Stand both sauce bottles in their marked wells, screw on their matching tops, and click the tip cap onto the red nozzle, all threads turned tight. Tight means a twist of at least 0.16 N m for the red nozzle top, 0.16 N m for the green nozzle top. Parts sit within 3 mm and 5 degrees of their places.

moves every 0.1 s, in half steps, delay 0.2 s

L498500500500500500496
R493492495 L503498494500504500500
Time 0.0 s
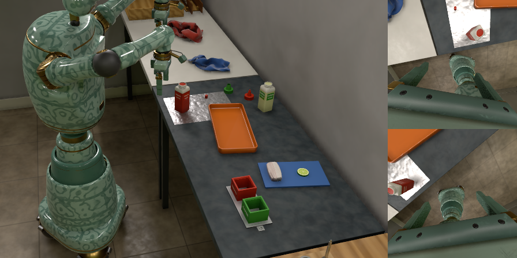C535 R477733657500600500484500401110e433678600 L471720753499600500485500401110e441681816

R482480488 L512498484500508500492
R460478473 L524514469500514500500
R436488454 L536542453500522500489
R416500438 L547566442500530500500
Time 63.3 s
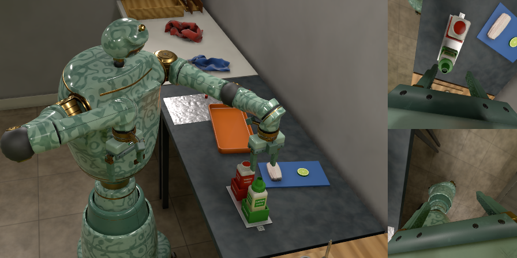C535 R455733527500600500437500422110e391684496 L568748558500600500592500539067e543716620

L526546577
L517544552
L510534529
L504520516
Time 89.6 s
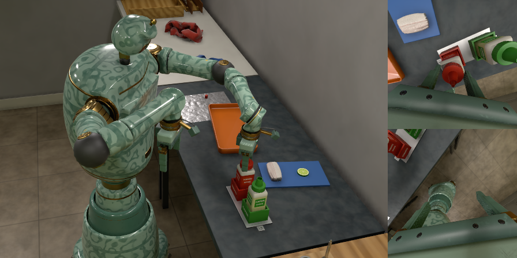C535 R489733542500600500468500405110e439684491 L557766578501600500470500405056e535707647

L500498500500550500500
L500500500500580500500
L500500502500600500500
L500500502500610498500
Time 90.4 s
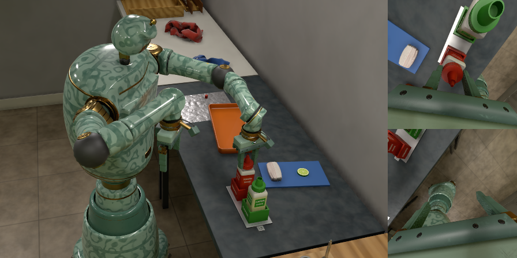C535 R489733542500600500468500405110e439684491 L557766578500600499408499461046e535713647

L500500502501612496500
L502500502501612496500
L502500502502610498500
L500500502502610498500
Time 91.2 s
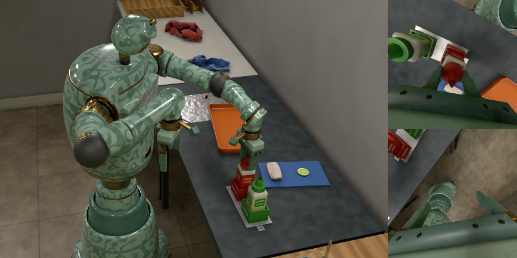C535 R489733542500600500468500405110e439684491 L557766578500600499465500594046e534722646

L500500502502612498500
L498500502502612498500
L501500504502610498500
L500500502502610498500
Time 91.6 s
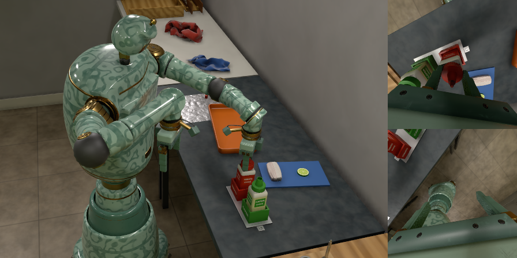C535 R489733542500600500468500405110e439684491 L557766578500600499543501590046e532726644

L500500502502608498500
L500500502502592498500
L500500502502568498500
L500500502502538498500
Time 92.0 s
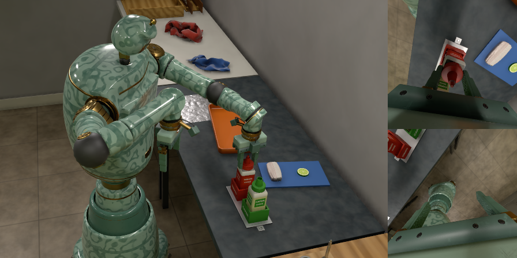C535 R489733542500600500468500405110e439684491 L557766578500600499595501532046e531730643

hold
hold
hold
L502500500500500498510
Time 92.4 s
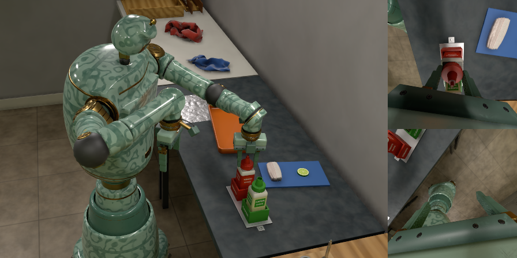C535 R489733542500600500468500405110e439684491 L557766578500600499600500500046e530731642

L502500500500500498509
hold
L498498500500494500500
L498498500500474500500
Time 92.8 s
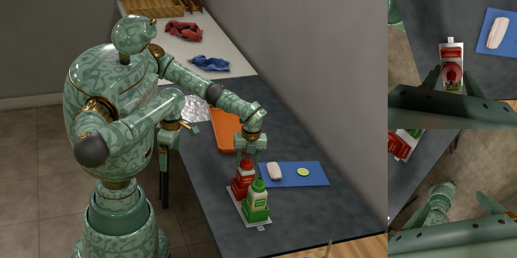C535 R489733542500600500468500405110e439684491 L557766578500600499600500500055e530731642

L498498500500448500500
L498500500500422500500
L500498502500402500500
L500498502500392502500
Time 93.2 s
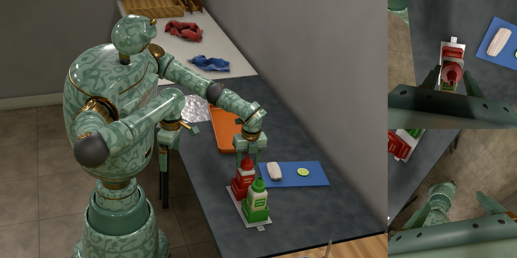C535 R489733542500600500468500405110e439684491 L557766578501600500597500525055e530730643

L498498500498388502500
L498498500498388500500
L500500500500390500500
L500498500500390502500
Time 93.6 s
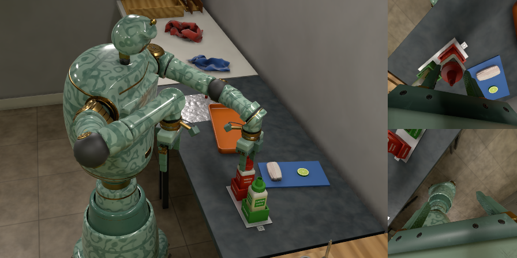C535 R489733542500600500468500405110e439684491 L557766578500600499551500586055e532726644

L498498500498390502500
L498498500498390500500
L498500502500388500500
L500498502500390500500
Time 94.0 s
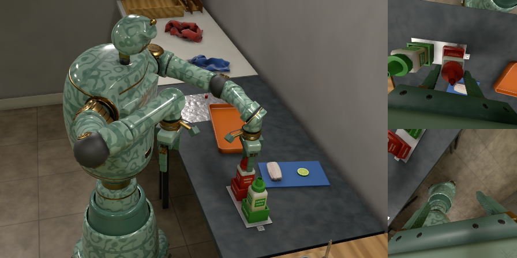C535 R489733542500600500468500405110e439684491 L557766578500600499473501596055e534722646

L500498500498390502500
L500498500498390502500
L500500500500388502500
L498498500500388500500
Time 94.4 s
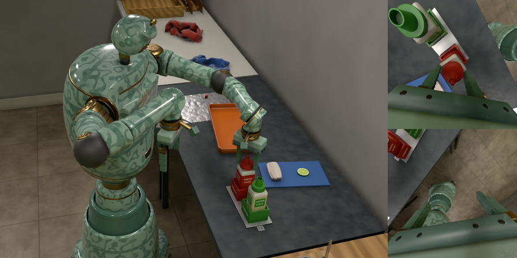C535 R489733542500600500468500405110e439684491 L557766578500600499412501548055e535718647

L498498500500388500500
L498498502498390500500
L500498500498390502500
L500500500498390502500
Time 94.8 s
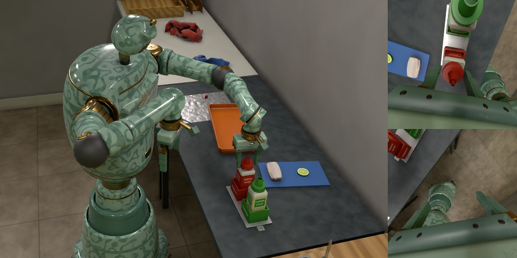C535 R489733542500600500468500405110e439684491 L557766578501600500405501469055e535713647

L500500500498394500500
L498500502500410500500
L498498502500432500486
L498498500500462500500
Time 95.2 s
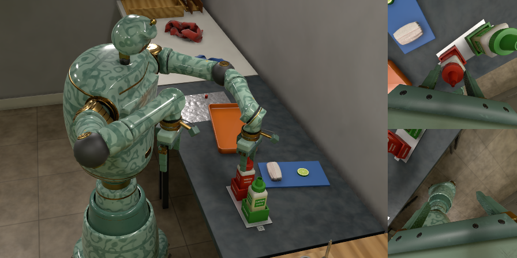C535 R489733542500600500468500405110e439684491 L557766578501600500453500412055e535709647

L500498500500490500500
L500498500500522500500
L500498500500550500494
L500498500500578500500
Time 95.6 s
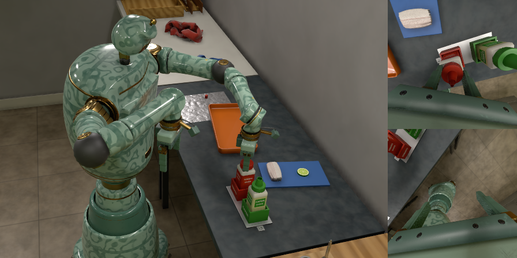C535 R489733542500600500468500405110e439684491 L557766578501600500474500404046e535707647

L500498502500598500500
L500498502500608498500
L500498502500610498500
L500498502502610498500
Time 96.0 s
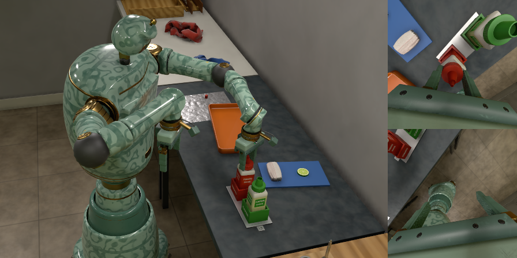C535 R489733542500600500468500405110e439684491 L557766578500600499424499435046e535711647

L500500502502610498500
L500498502501610496500
L500498502501610496500
L500500502501610496500
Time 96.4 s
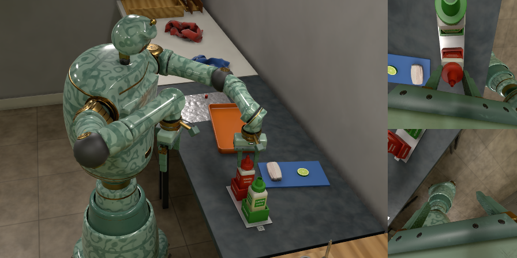C535 R489733542500600500468500405110e439684491 L557766578499600499400499509046e535716647

L500500502502610498500
L500500502502610498500
L500500502502610498500
L500500502500610498500
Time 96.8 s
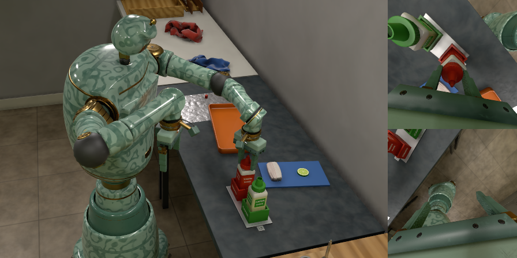C535 R489733542500600500468500405110e439684491 L557766578500600499437500578046e534720646

L500500502500610498500
L500500502502610498500
L500500500502610498500
L500500502502610498500
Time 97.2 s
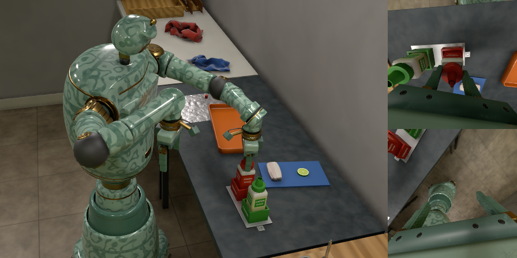C535 R489733542500600500468500405110e439684491 L557766578500600499511501599046e533724646

L500500502502608498500
L500500502502598498500
L500500502502584498500
L500500502502570498500
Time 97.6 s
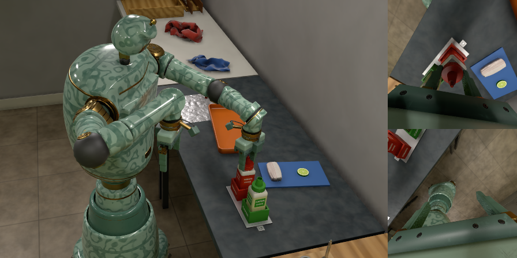C535 R489733542500600500468500405110e439684491 L557767578500600499578501563046e532728644

L500500502502558498500
L500498502502546498500
L502498502502538498500
L502498502502528498500
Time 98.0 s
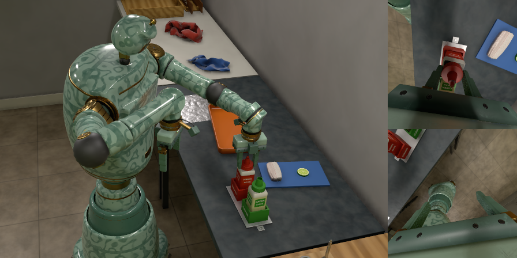C535 R489733542500600500468500405110e439684491 L557767578499600499598501519046e531730643

L502498502499520496500
hold
L502498502500504498500
hold
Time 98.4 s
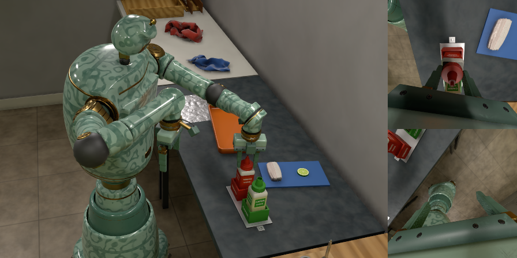C535 R489733542500600500468500405110e439684491 L557767578499600499600501501046e530731642

hold
L502498502502492498500
L502498502502486498500
L502498502500486498500
L502498502500492498518
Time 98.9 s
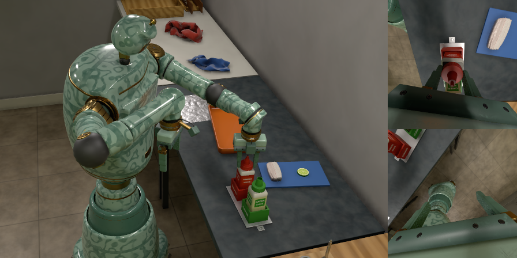C535 R489733542500600500468500405110e439684491 L557767578499600499600501503046e530731642

hold
hold
L498500500
hold
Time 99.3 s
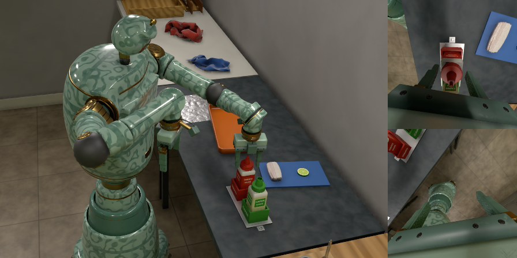C535 R489733542500600500468500405110e439684491 L557767578500600499600500508064e530730643

hold
hold
L498474500
L498448502
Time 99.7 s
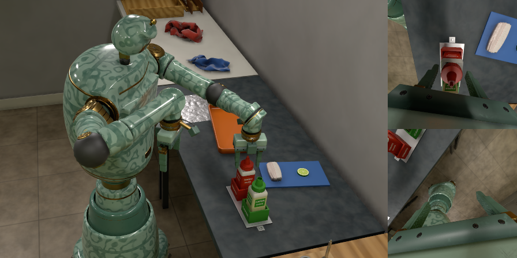C535 R489733542500600500468500405110e439684491 L557767578500600500600500509064e530730643

L497428510500494500500
L495428527500488500496e526442533
L490448564500478500500
L483474603500468500494
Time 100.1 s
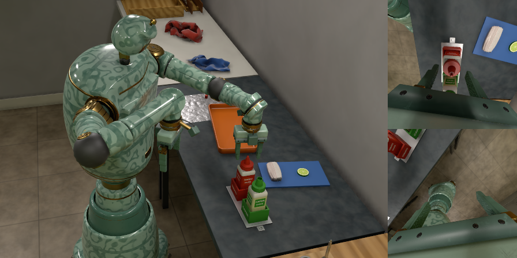C535 R489733542500600500468500405110e439684491 L557756580501600499599499512064e532724643

L478498628500464502500
L477512636500462502497
L477520634500460502500
L477524634501460504497
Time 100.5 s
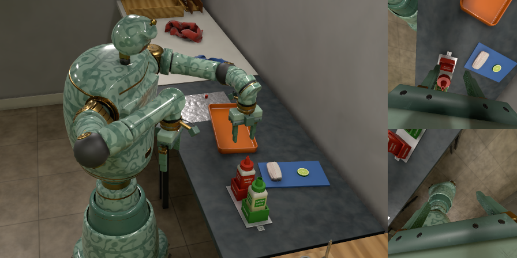C535 R489733542500600500468500405110e439684491 L553751601502600499594499533053e540718665

L477528634501460504500
L477530634502460502496
L477532636502460502500e454514631
L477532634500462502497
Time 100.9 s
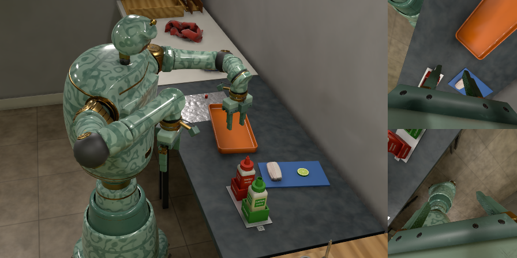C535 R489733542500600500468500405110e439684491 L548757629501600499581500559046e539719694

L477532634500462502500
L477532634500460502497
L477534636502460502500
L477534634502460502497
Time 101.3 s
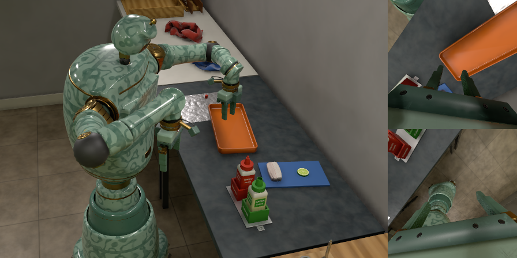C535 R489733542500600500468500405110e439684491 L543763656501600499562500579040e527722722

L478532632500460502500
L479532634500462500500
L479532634502462500500
L476532632502462500500
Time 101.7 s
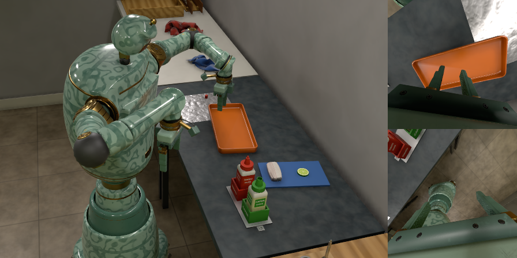C535 R489733542500600500468500405110e439684491 L538770684500600499536501593037e505717744

L478532630500460500500e399442527
L478532632500460500500
L478534632500462500500
L476534632502462502500
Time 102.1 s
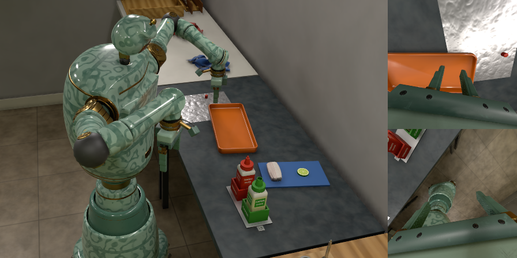C535 R489733542500600500468500405110e439684491 L533777711500600499508501600037e481703754

L476536630502462502500
L477538624500462500500e466492500
L481538603500468500500e478506503
L487536576502476500500e494510503
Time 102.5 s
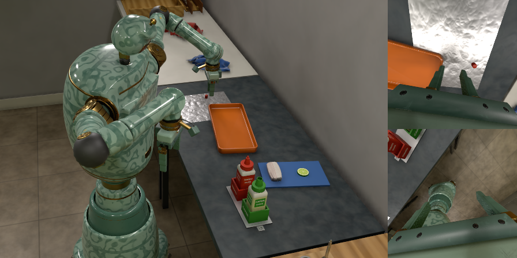C535 R489733542500600500468500405110e439684491 L528784739500600500481500598037e468696755

L495530541502486500500
L498522514
L500512500
hold
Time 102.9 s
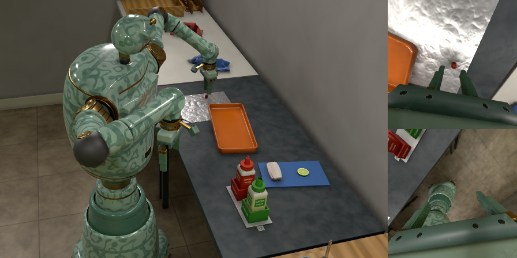C535 R489733543500600500468500405110e439684491 L526792752500600500466500594037e466697755

hold
hold
hold
L494514501
L488528503
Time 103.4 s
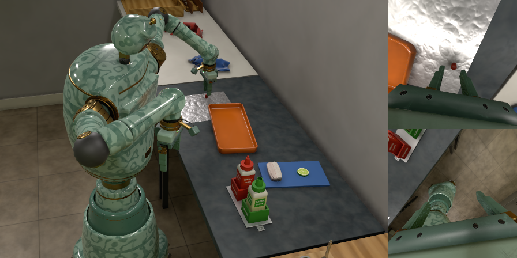C535 R489733542500600500468500405110e439684491 L526793752500600500466500594037e466698755

L490534503
L496530501
L500522500
L500514500
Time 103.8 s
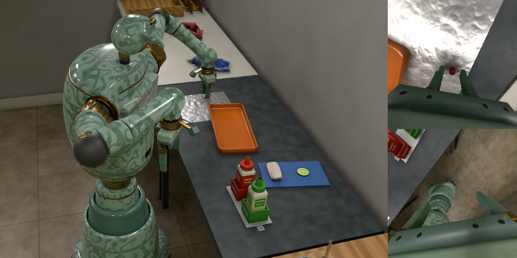C535 R489733542500600500468500405110e439684491 L524798752500600500466500594037e467699755

hold
hold
L500500500
L500500500500500500463
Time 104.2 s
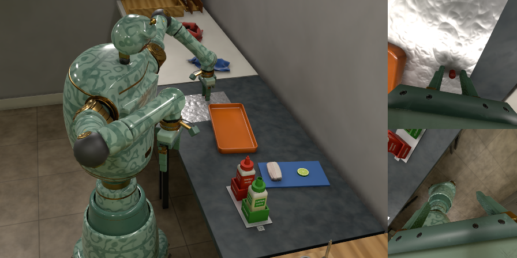C535 R489733542500600500468500405110e439684491 L524801753500600500466500594037e469700755

hold
hold
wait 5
L501480494
L502458484
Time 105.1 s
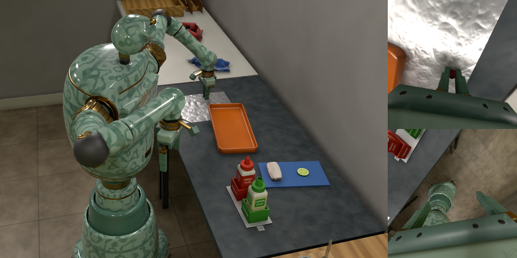C535 R489733542500600500468500405110e439684491 L524801753500600500466500594014e469700755

L506442453
L512436418
L519436395
L520438387e522500497
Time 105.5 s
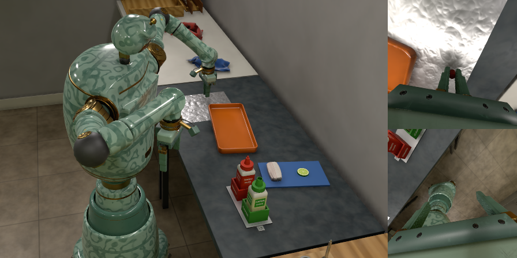C535 R489733543500600500468500405110e439684491 L525794748500600500466500594014e467697755

L519442383e534510498
L519446381e546522498
L521448378
L521452376
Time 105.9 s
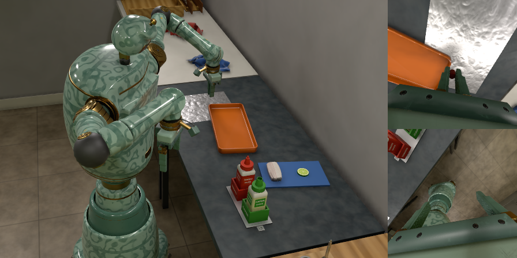C535 R489733542500600500468500405110e439684491 L529781725500600501466499594014e471696754

L521454376
L520454374
L520456374
L522460374498498500500e621576434
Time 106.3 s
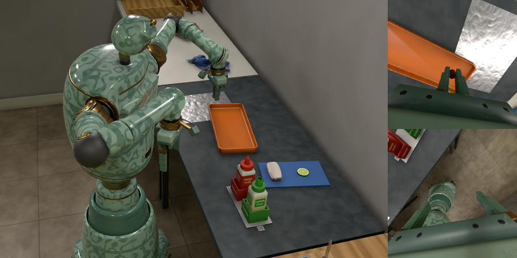C535 R489733542500600500468500405110e439684491 L534769697500600501466499594014e492709751

L524460372
L522460372
L520464372
L520466372
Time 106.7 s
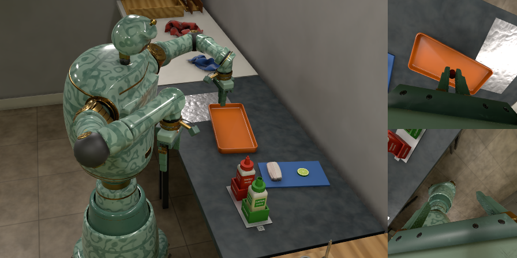C535 R489733543500600500468500405110e439684491 L539762674500600500465500594014e511720739

L520466374
L520468374
L520472372
L520474372
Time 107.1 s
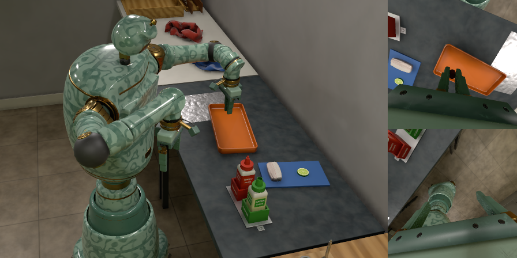C535 R489733542500600500468500405110e439684491 L544754645500600501465499594014e535718709

L520476372e528486373
L522478372e516490371
L522482370e504492371
L522486370e493490368
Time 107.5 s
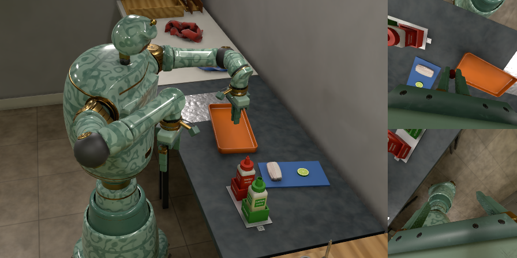C535 R489733542500600500468500405110e439684491 L549749621500600501465499594014e541714689

L522494372e481498369
L521500376e470502371
L517510399
L513520428498500498500
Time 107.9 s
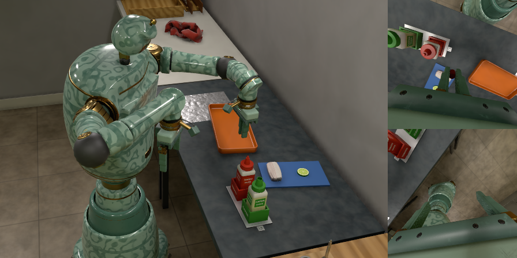C535 R489733542500600500468500405110e439684491 L554746594500600501465499594014e540712661

L507522463
L505520489
L502514502
hold
